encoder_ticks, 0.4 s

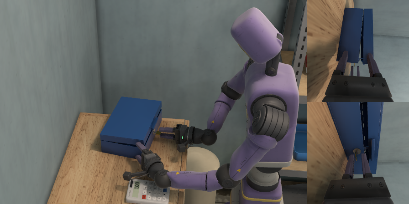R joints 27 35 -80 99 -58 -78 -161, 386 -121 46, 98 -16 -10, 9 -3 100, 18. L joints 24 5 -10 63 -82 48 -11, 462 11 58, 58 -81 -9, -2 -12 99, 47. Torso joints 388. Camera 273 1360 1289, 8 -80 -59, -99 -10 0
2358,2443,1142,3174,1389,1164,217,18,2318,2100,1936,2764,1120,2591,1918,47,388

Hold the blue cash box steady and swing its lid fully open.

2404,2619,1139,3387,1555,1272,173,43,2335,2087,1949,2714,1160,2615,1955,47,387
